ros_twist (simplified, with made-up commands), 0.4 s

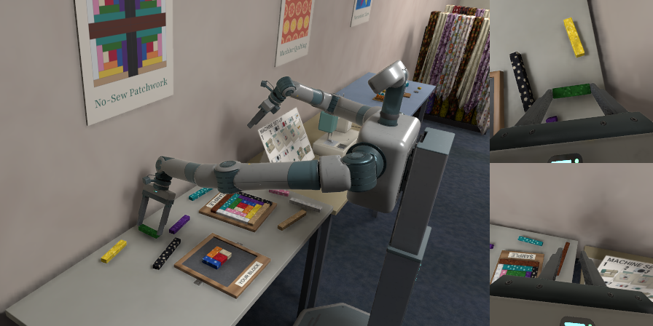R 695 -239 312, 57 0 -82, -1 -100 0, 45. L 809 390 39, 3 41 -91, 100 -6 0, 96. Base. Camera -167 1520 1106, 40 -79 -46, -87 -48 7

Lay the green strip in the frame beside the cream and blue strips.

right_twist: {linear: {x: -0.001, y: 0.001, z: 0.001}, angular: {x: 0.00, y: 0.00, z: 0.00}}
right_gripper: {position: 0.045}
left_twist: {linear: {x: -0.112, y: 0.002, z: 0.064}, angular: {x: -0.01, y: 0.00, z: -0.41}}
left_gripper: {position: 0.091}
cmd_vel: {linear: {x: 0.000, y: 0.000}, angular: {z: 0.000}}
